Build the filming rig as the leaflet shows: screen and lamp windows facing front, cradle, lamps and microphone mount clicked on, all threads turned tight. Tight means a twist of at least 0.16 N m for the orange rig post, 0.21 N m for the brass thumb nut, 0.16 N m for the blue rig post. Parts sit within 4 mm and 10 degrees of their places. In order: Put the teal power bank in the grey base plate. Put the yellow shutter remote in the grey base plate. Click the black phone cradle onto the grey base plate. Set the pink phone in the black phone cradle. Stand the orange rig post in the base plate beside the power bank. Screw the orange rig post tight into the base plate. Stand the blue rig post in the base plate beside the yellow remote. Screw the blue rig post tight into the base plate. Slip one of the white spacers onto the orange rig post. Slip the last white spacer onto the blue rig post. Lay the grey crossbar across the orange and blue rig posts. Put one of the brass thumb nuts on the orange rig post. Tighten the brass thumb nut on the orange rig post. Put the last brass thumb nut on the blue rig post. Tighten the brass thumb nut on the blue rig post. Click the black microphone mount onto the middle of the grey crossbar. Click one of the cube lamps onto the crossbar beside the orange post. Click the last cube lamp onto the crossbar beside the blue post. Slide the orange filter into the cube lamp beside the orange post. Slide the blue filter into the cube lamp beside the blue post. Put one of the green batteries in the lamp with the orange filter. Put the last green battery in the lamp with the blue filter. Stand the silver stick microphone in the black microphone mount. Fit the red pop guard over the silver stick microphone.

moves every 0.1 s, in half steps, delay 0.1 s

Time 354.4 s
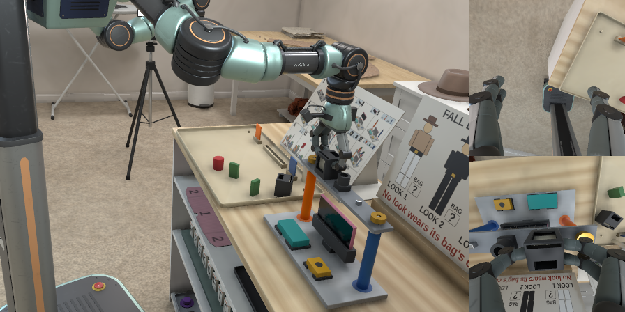C524 R563610498501600499469501595042t500467629i512526627m488527627e491546467 L471605676501600500562500421126t500575645i512426647m488426647e411573632

R497536497
hold
hold
R497524497
R497512497
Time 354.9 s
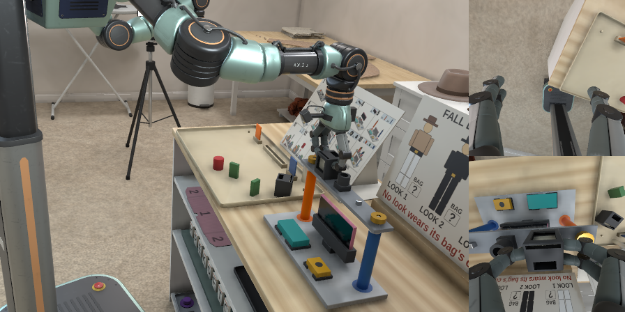C524 R563610498501600499469501595042t500467629i512526627m488526627e491546467 L470605677501600500562499421126t500575645i512426647m488426647e411573632

R497502497
R497494497
R497490497
R497488497t500523489i500482493m500482494
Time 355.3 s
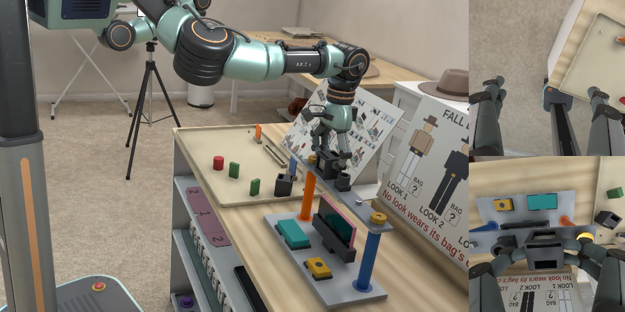C524 R564609497499600500469500595041t500469630i512527629m488527629e491545465 L472605676500600500562500421126t500575645i512426647m488426647e411574632

hold
hold
R498494499t500518492i500485495m500486495
R498496499t500506498i500495499m500495499
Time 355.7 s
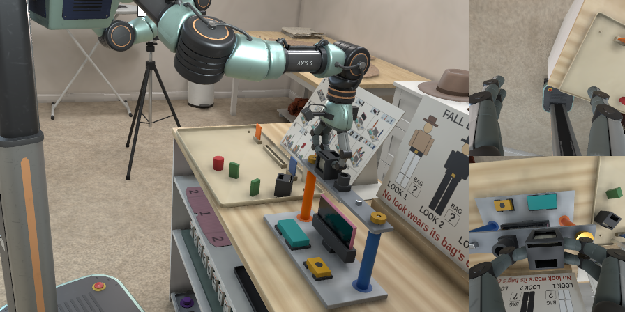C524 R564609497499600500469500595041t500469631i512527629m488528629e491544465 L471605676500600500562500421126t500575645i512426647m488426647e411574632

R496498499t500499501i500501500m500501500
R498498499t500499502i500502500m500502500
Rt500498505i500503500m500503501
Rt500497506i500503502m500503503
Rt500495506i500507508m500506508
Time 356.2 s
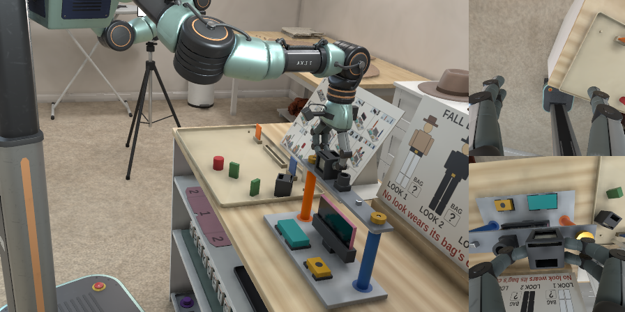C524 R564609497500600500469500595047t500466634i512530630m488531630e491544465 L471605676500600500562500421126t500575645i512426647m488426647e411574632

Rt500497501m500506507
Rt500499498i500504504m500504504
R496494501t500499498m500501501
R496482501t500500498
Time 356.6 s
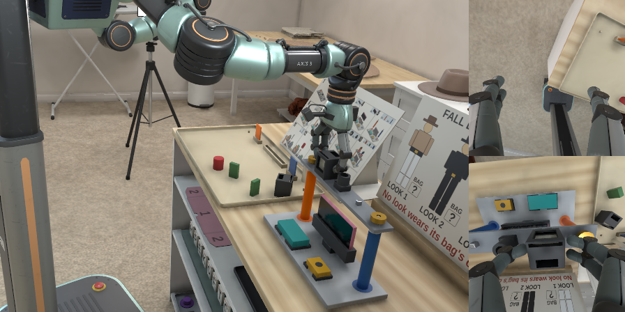C524 R564609497500600500469500595057t500463637i512537637m488537637e491544465 L471605676500600500562500421126t500575645i512426647m488426647e411574632

R496466501t500500499
R494446502
R491434511500504500500
R484438531500512500500
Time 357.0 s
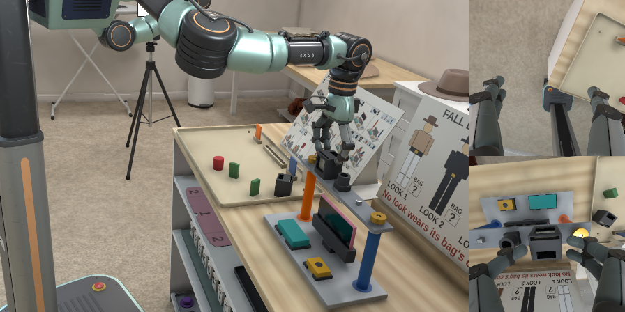C524 R563599498500600500470500595057t500463635i512537637m488537637e492537463 L471605676500600500562500421126t500575645i512426647m488426647e411574632

R477458554500518500500
R473486574500522500500
R467514586502526499500
R466544594502530499500
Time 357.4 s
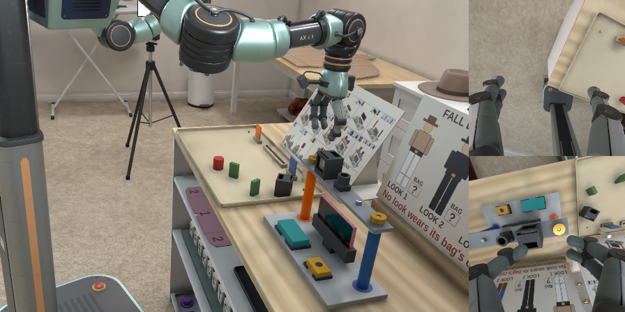C524 R559595510500600500483500599057t500463635i512537637m488537637e493545468 L471605676500600500562500421126t500575645i512426647m488426647e411574632

R466564596500530500500
R466574596500530500500
R467578590499528498500
R469588583500526500500
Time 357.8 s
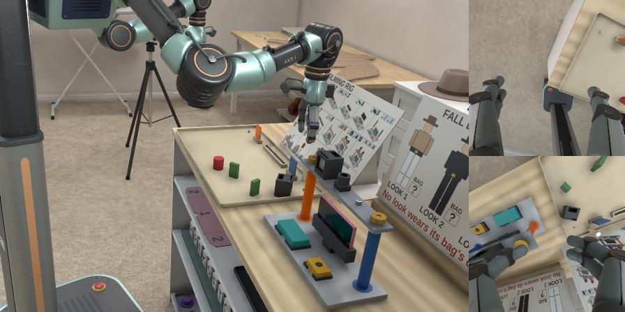C524 R552611533500600500508500600057t500463635i512537637m488537637e488567487 L472605676500600500562500421126t500575645i512426647m488426647e411574632

R473592569500522500500
R479594553500518500500
R483592538499512498500
R490578524499506498500
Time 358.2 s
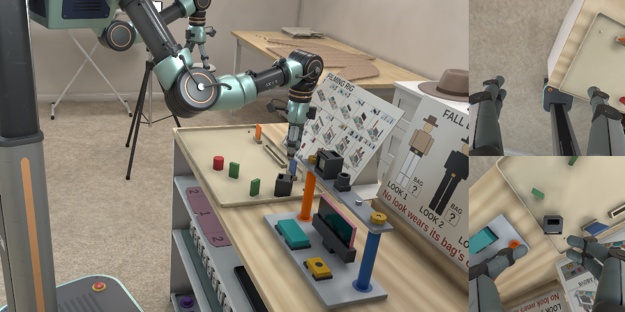C524 R548629545499600500521500598057t500463635i512537637m488537637e481578503 L471605676500600500562500421126t500575645i512426647m488426647e411574632

R492558510499504498500
R495540504
R496524501
hold
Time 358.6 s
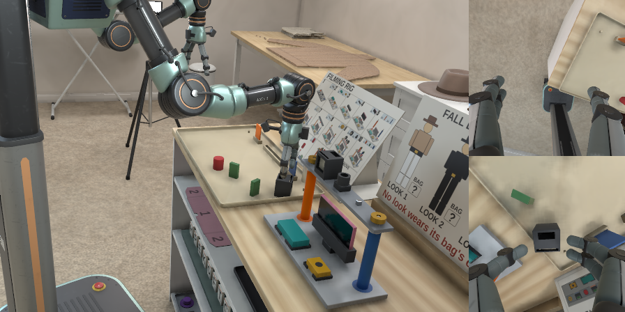C524 R547642547500600499523501597057t500463635i512537637m488537637e478580506 L471605676500600500562500421126t500575645i512426647m488426647e411574632

hold
R499496498
hold
hold
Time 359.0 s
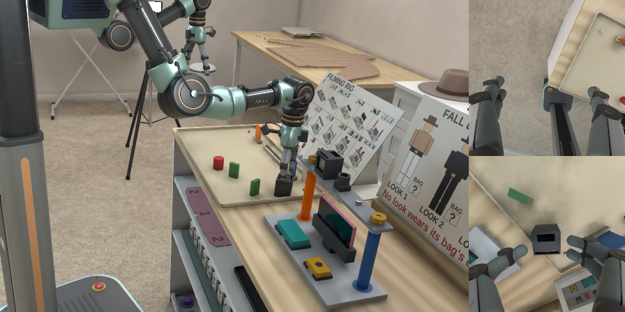C524 R547642547500600499523500597057t500463635i512537637m488537637e478580506 L471605676500600500562500421126t500575645i512426647m488426647e411574632

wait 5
R498498501
hold
hold
R498498501
hold
hold
R498512499502498499500
R498528499t500502498i500496494m500496494
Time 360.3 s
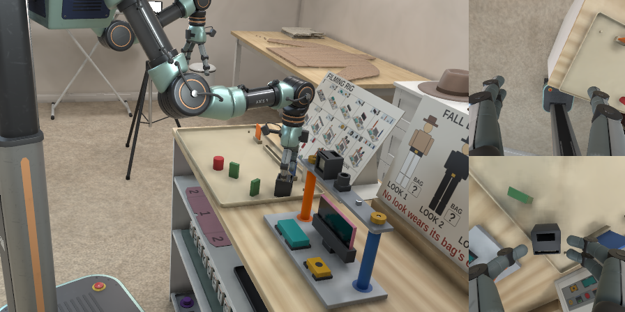C524 R547643547500600500523500597057t500463635i512537637m488537637e478580506 L471605676500600500562500421126t500575645i512426647m488426647e411574632

R496534499t500504494i500495494m500495493
R498530501i500495495m500495494
R498518501t500503496i500495498m500495498
Rm500495500
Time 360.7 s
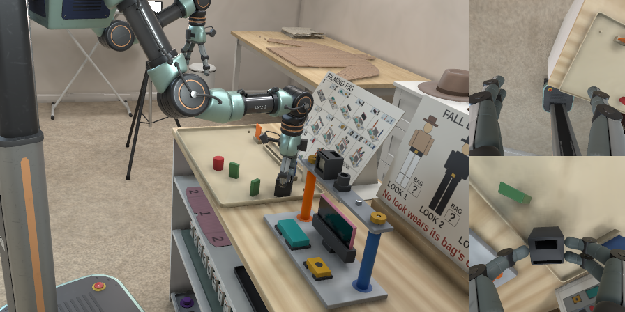C524 R547650547500600500522500597047t500467630i512531631m488531631e478580508 L471605676500600500562500421126t500575645i512426647m488426647e411574632

Rt500501501i500495500m500495500
Rt500502503i500497499m500497499
Rt500513499i500490496m500491496
Rt500523492i500484493m500485493
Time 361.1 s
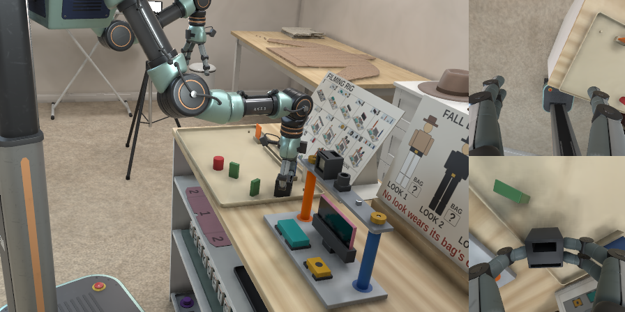C524 R547650547500600500522500597044t500467632i512528630m488528630e478580508 L471605676500600500562500421126t500575645i512426647m488426647e411574632

R498496501t500525489i500482492m500483492
R498486501i500481492m500481492
R498470501t500523486
R498448499
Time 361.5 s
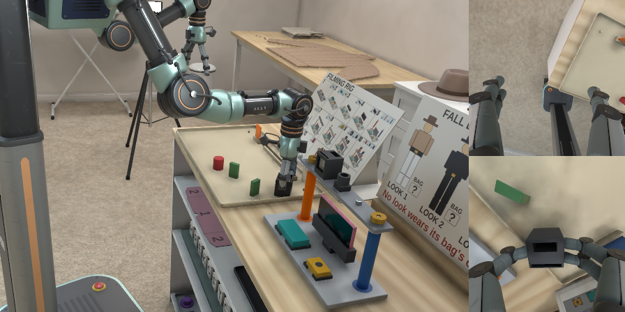C524 R547648547500600500522500597041t500469632i512528630m488527630e478580507 L471605676500600500562500421126t500575645i512426647m488426647e411574632

R498428499m500481493
R498406499
R498392499
R499380498501502502500
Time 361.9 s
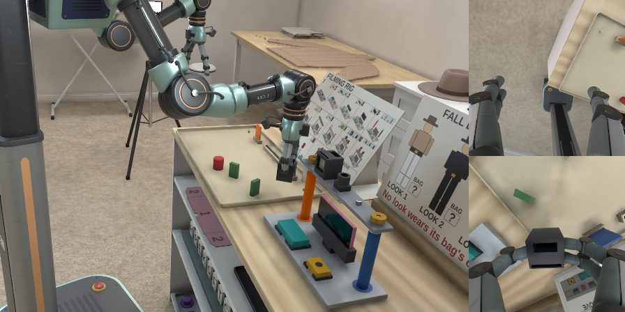C524 R547632547501600500522499597041t500469630i512528630m488528630e481578502 L471605676500600500562500421126t500575645i512426647m488426647e411574632

R501374496501506502500
R508382483500518500500
R516394469500530500500
R524412452501544502500
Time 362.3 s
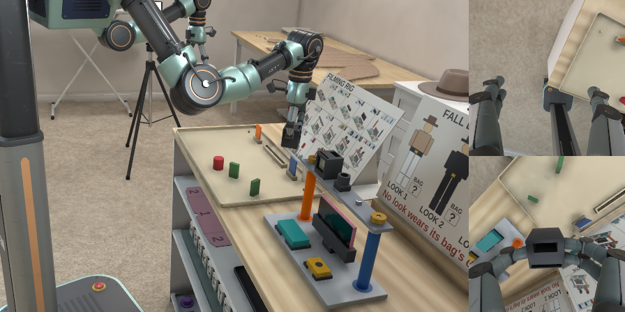C524 R549607544501600501531499595041t500469630i512528630m488528630e489570496 L471605676500600500562500421126t500575645i512426647m488426647e411574632

R533430439501558502500
R536456428499568502500
R540468420498574501500
R538480421500576500500
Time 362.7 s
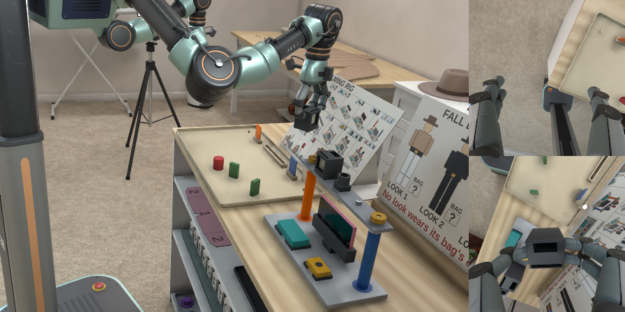C524 R558593528499600500574500567041t500469630i512528630m488528630e495558484 L471605676500600500562500421126t500575645i512426647m488426647e411574632

R537482417499578498500
R535484416499578498500
R531486417500576500500
R527486416500576500500
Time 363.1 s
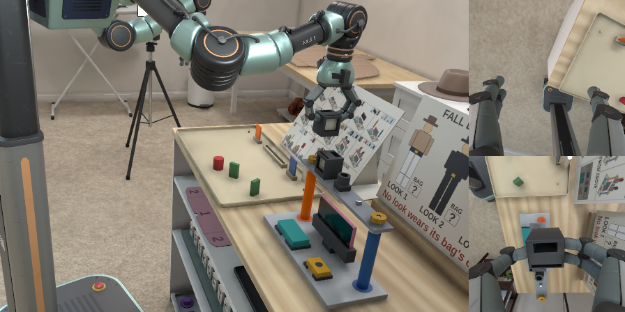C524 R565591513500600500597500522041t500469630i512528630m488528630e497547474 L471605676500600500562500421126t500575645i512426647m488426647e410574632

R524484413499578498500
R519482410499580498500i500481493
R514484409500578500500
R513484409500578500500
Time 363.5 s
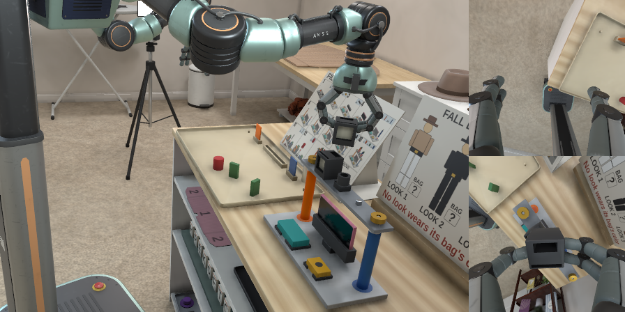C524 R571588494500600501594500465041t500469630i512528630m488528630e496536466 L471605676500600500562500421126t500575645i512426647m488426647e410574632

R511488410498578501500
R507502413498574499500
R506522415499572498500
R504540431500558500500
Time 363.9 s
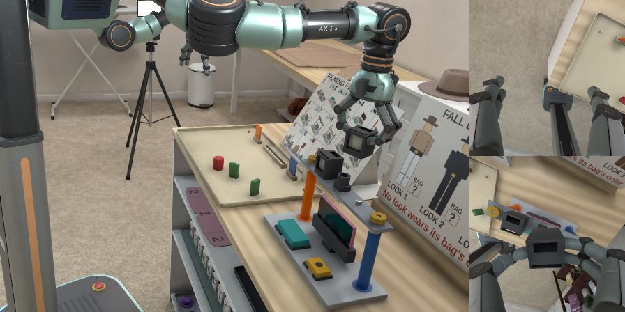C524 R574589472500600500555500416041t500469630i512528630m488528630e495529462 L471605676500600500562500421126t500575645i512426647m488426647e410574632

R501554450500544500500
R500560469498528501500
R497556482498516501500
R496542495
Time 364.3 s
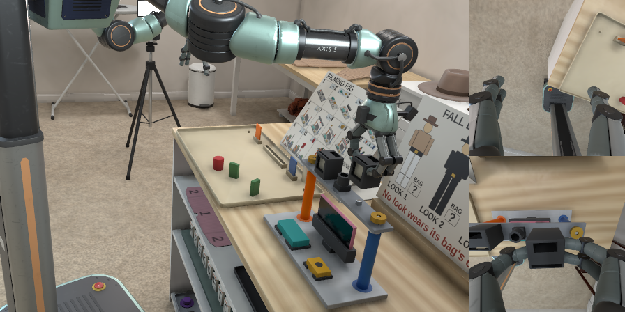C524 R575600464499600501534501406041t500469630i512528630m488528630e496537467 L471605676500600500562500421126t500575645i512426647m488426647e410574632

R496524499
R494508502
hold
hold
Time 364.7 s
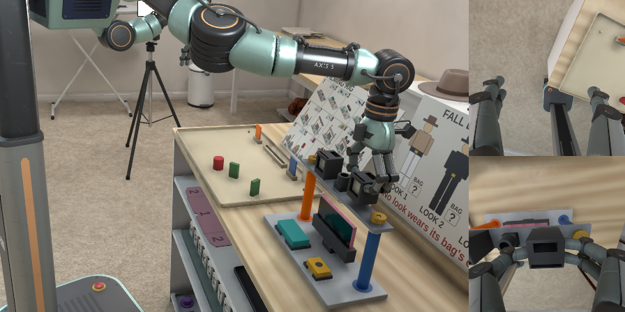C524 R575606464499600500533501405041t500469630i512528630m488528630e496539468 L471605676500600500562500421126t500575645i512426647m488426647e410574632

hold
hold
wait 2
R494494502t500523486i500481494m500481494
hold
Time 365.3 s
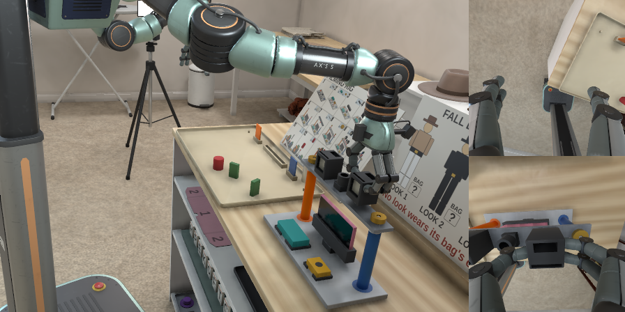C524 R575605464499600500533500406041t500469630i512528630m488528630e496539468 L471605676500600500562500421126t500575645i512426647m488426647e410574632

hold
hold
hold
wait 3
R492496502495500497500
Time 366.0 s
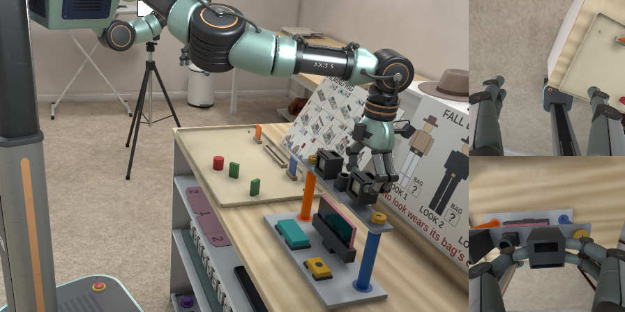C524 R575605464499600500533500406041t500470630i512528631m488528631e496539468 L471605676500600500562500421126t500575645i512426647m488426647e410574632

R491496505
R492498502498500499500
R494502502
R496506501
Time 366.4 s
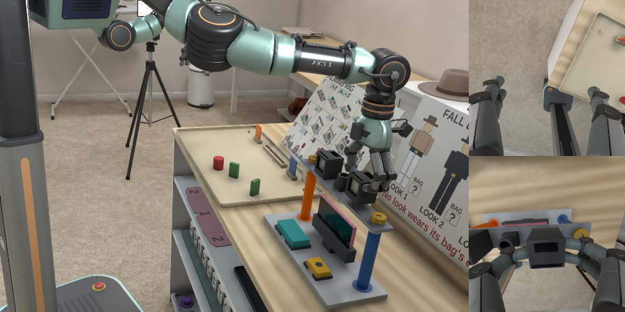C524 R575606464501600498533498406041t500470630i512528631m488528631e495538466 L471605676500600500562500421126t500575645i512426647m488426647e410574632

R496508501
R494508502
R494506500
R496506499
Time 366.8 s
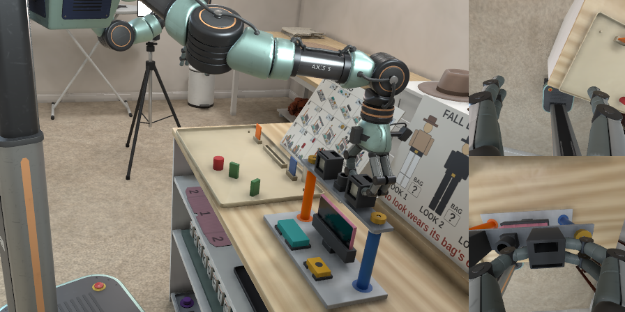C524 R575608465500600498533498406041t500470630i512528631m488528631e495540467 L472605676500600500562500421126t500575645i512426647m488426647e410574632

R496504499
R496502501
hold
hold
